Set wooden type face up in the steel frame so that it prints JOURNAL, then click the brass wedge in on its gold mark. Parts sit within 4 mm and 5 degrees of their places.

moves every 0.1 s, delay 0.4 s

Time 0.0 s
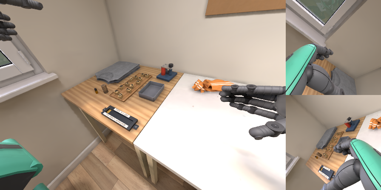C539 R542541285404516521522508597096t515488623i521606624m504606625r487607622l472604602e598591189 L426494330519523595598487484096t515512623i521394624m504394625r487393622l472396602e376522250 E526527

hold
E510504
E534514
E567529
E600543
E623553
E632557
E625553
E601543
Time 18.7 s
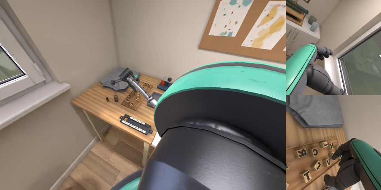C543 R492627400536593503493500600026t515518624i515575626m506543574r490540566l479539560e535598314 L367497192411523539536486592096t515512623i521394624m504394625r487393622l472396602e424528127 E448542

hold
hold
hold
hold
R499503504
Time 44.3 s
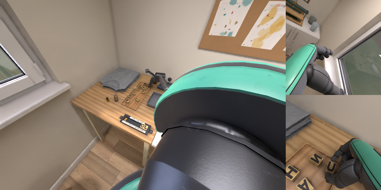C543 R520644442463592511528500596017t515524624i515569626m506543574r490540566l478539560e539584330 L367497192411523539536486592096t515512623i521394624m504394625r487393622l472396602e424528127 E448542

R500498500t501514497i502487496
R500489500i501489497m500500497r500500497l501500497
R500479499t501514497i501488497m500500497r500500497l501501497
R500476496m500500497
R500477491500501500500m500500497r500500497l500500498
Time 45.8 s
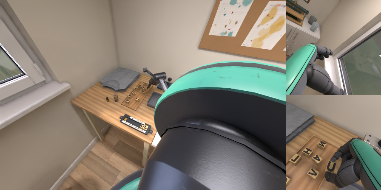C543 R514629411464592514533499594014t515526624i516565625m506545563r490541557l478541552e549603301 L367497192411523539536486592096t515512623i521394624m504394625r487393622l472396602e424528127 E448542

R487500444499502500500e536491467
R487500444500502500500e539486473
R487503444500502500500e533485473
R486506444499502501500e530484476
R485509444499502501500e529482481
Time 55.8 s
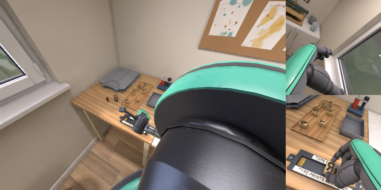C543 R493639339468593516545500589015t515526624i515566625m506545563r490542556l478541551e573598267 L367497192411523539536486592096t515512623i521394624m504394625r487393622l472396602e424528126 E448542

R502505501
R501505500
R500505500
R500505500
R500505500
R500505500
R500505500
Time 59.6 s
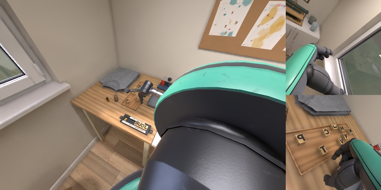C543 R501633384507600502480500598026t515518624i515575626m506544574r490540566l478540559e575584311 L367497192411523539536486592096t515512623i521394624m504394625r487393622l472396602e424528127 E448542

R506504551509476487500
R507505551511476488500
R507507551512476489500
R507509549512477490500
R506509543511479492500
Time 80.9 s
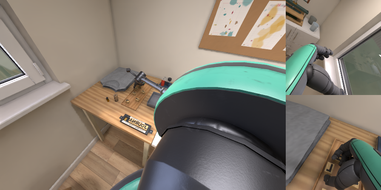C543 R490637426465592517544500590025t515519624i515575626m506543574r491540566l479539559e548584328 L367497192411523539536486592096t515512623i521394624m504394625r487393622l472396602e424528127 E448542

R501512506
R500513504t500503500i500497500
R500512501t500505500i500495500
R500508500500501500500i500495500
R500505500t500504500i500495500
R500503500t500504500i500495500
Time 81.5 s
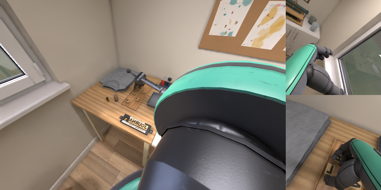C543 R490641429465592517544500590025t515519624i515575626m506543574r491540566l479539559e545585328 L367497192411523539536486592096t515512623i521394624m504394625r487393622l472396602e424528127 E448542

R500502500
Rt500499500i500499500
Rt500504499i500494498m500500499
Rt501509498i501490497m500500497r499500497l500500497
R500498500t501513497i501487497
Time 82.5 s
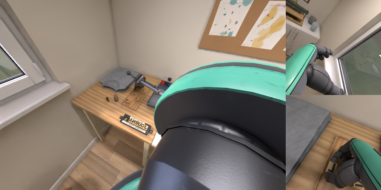C543 R490644429465592517545500590014t515525624i515565625m507543572r490540563l479540557e544585329 L367497192411523539536486592096t515512623i521394624m504394625r487393622l472396602e424528127 E448542

R497495469t500513497m500500497r500501497l500500498
R495499457
R494499448i502488496m500500497r500501498l500501498e527505483
R493499443e526504482
R493499442e522504482
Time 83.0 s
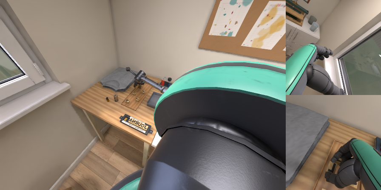C543 R489635423465592517544500590014t515525624i515565625m507544567r490540559l478541554e553584326 L367497192411523539536486592096t515512623i521394624m504394625r487393622l472396602e424528126 E448542

R492500442m500501498r500501499l500500499e518506481
R492500442e514506481
R492500442e512507481
R492501441r499502499e509507482
R492504441e506509482
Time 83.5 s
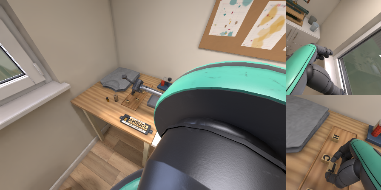C543 R486635394465592518544499590014t514526624i515565625m507544564r490541557l478542552e565587317 L367497192411523539536486592096t515512623i521394624m504394625r487393622l472396602e424528127 E448542

R492505443e503510481
R493506450e501509483
R494505459e499508486
R495506471e498506490
R497505482
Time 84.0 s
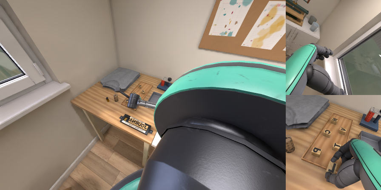C543 R482636363465592518544500590015t514526624i515565625m507545562r490543556l478542551e570591307 L367497192411523539536486592096t515512623i521394624m504394625r487393622l472396602e424528127 E448542

R498503491
R500501497
hold
hold
hold
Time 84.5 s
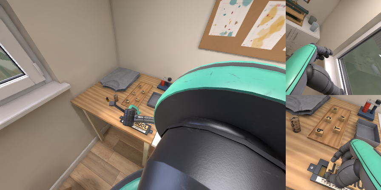C543 R480639346465592517544500590015t514526624i515565625m507545562r490543556l478542551e570594302 L367497192411523539536486592096t515512623i521394624m504394625r487393622l472396602e425528127 E448542

R500501502499501500500
R499502503499502500500
R499503502
R500505501
R500506500
R500506499
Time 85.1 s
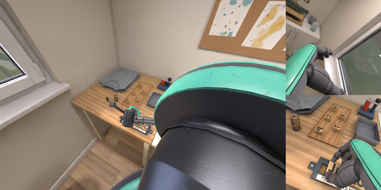C543 R480639347465592517545501589015t514526624i515565625m507545562r490543556l478542551e569595302 L367497192411523539536486592096t515512623i521394624m504394625r487393622l472396602e424528127 E448542

R500505500
R500505500
R501505500
R501505499
R502505499
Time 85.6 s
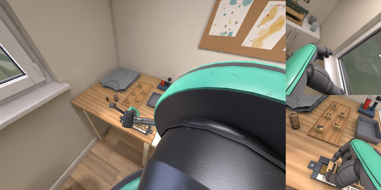C543 R479642347465592517545501589015t514526624i515565625m507545562r490543556l478542551e569595301 L367497192411523539536486592096t515512623i521394624m504394625r487393622l472396602e424528127 E448542

R502504499
Rt501507499i501493499
Rt500501500i500499500
Rt500499500i500501500
Rt500498500i500501500
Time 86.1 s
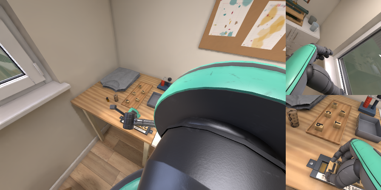C543 R480645347465592517545501589014t515526624i515566625m507545562r490543556l478542551e569595300 L367497192411523539536486592096t515512623i521394624m504394625r487393622l472396602e424528126 E448542

Rt500498500i500501500
Rt500497500i500502500
Rt500495500i500507500m500499504r500499502l500499501
Rm500498507r500498506l500500503
Rm500499509r500499504l501499503
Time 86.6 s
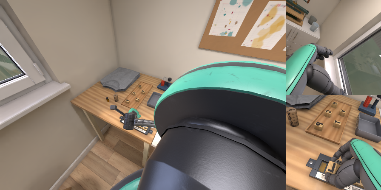C543 R480645347465592517545501589018t515523624i515568626m507545562r490543556l478542551e569595300 L367497192411523539536486592096t515512623i521394624m504394625r487393622l472396602e424528127 E448542

Rr501497504l501498505
R500497500m499501504r501498504l501499503
R501491501m499501502l500500503
R499485503501499499500m500500502r500500502l500500502
R494481508500495498500r499500502e497495513
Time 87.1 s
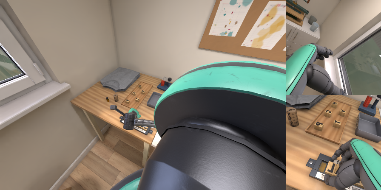C543 R480645347465592517545501589025t514519624i515575626m507543571r490541561l478540555e569595300 L367497192411523539536486592096t515512623i521394624m504394625r487393622l472396602e424528127 E448542

R485481516499490496500m500500501r499501502l501499502e492494522
R476483525498484495500
R468486533498478493500t501505500i500494500
R461487540498473491500
R456490544499471490500t500505500
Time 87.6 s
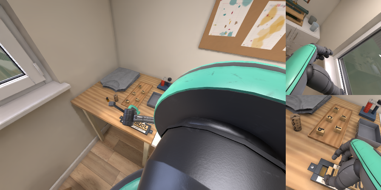C543 R477637350467593514539499592026t514518624i515575626m506543574r490540565l478539559e568593305 L367497192411523539536486592096t515512623i521394624m504394625r487393622l472396602e424528127 E448542

R455494544500470489500t500502500i500497500
R454499544502469490500t501506499i501493498m500500498r500500499l500500499
R454502543503469490500t501500500i500498500m500501500r501500500l500501500
R457504539504471491500t500500501i500502500m500500501r500500501l500500501
R463505533505475493500t499498501i499503501m500500501r500500501l500500501
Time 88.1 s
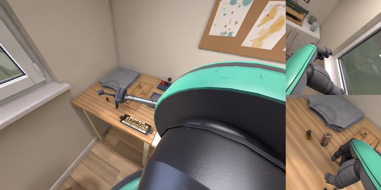C543 R458632370482598498492500600018t515524624i515569626m506543574r490540566l479539560e551589322 L367497192411523539536486592096t515512623i521394624m504394625r487393622l472396602e424528126 E448542

R472506525504481495500
R481506517503487497500
R489505510503492498500
hold
hold
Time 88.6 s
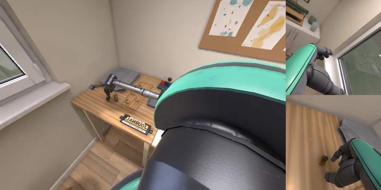C543 R439634390498600498447501585017t515524625i515569626m506544574r490540566l479539560e528583331 L367497192411524539536486592096t515512623i521394624m504394625r487393622l472396602e425528126 E448542

R500501499
hold
R500502500
R499506502
R499511503
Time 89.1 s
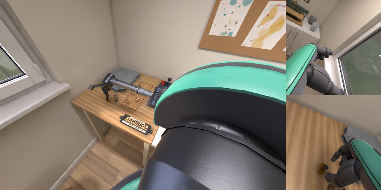C543 R436635392500600501442499581017t515524625i515569626m506543574r490540566l478539560e524582331 L367497192411523539536486592096t515512623i521394624m504394625r487393622l472396602e424528127 E448542

R499514502500501500500
R500513501t500507500i500494500
R500511500t500513500i501488500
R500508500t500506499i500495499r500500499l500500499
R500505500t500502499i500497499
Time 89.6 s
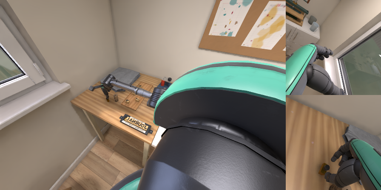C543 R435640393500600501442500581017t515524625i515569626m506543574r490540566l478539560e523583330 L367497192411523539536486592096t515512623i521394624m504394625r487393622l472396602e425528126 E448542

Rt500503499i500496499
Rt501509498i501491498m500500499r500500499l501500499
Rt501513497i502487497m500500497r500500497l501500497
Rt501514496i502486496m500500497
Rm500500497r500500497l501500497
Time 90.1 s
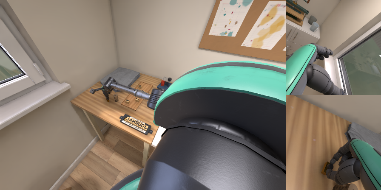C543 R435643394500600501442499582004t515533624i516560625m506544574r490540566l478539559e521584329 L367497192411523539536486592096t515512623i521394624m504394625r487393622l472396602e425528127 E448542

R500496500m500500497r500500497l501501498
R500486500m500500497l501501498
R502477499500501500500m500500497r500500497l500500498
R504474496500503500500
R510478490499507500500m500500497r500501497l500500498
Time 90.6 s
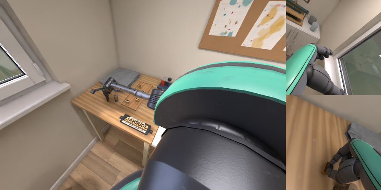C543 R435643393500600501442500582002t515534624i516558626m506544570r490540562l479539555e522584329 L367497192411523539536486592096t515512623i521394624m504394625r487393622l472396602e425528126 E448542

R517483482499513500500e522502501
R525490472499519500500m500500497l500501498
R534496463499526500500
R539499457499530500500t502514495m500501498r499501499l500501499
R541500455499532499500
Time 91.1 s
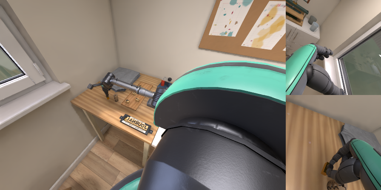C543 R440632389500600500451500587002t515534624i516558626m507544566r490541558l479540552e529583331 L367497192411523539536486592096t515512623i521394624m504394625r487393622l472396602e425528126 E448542

R541501455499532499500e518512485
R540503455499532499500i502487495m500500499r500502499l500501500e515512483
R538504458499530499500e512513482
R533506464499526499500e508513482
R525508472499520499500e506511485
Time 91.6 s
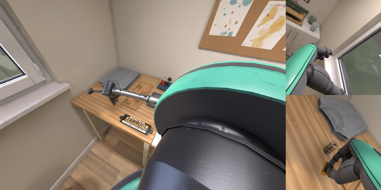C543 R459631367499600501502499600002t515534624i516559626m507545563r490542557l478541551e543590324 L367497192411523539536486592096t515512623i521394624m504394625r487393622l472396602e424528127 E448542

R517507480499514499500
R510505488499508499500
R504503495
R501501499
hold
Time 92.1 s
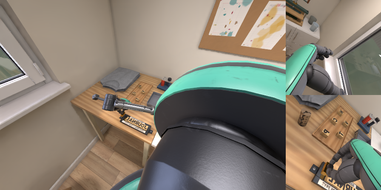C543 R474634350499600501542499591002t515535624i516559626m507545563r490543556l478542551e548595316 L367497192411523539536486592096t515512623i521394624m504394625r487393622l472396602e424528127 E448542

hold
R501500501500500499500
R502501502502498499500
R503502502504497499500
R502503501503498499500
R501504500
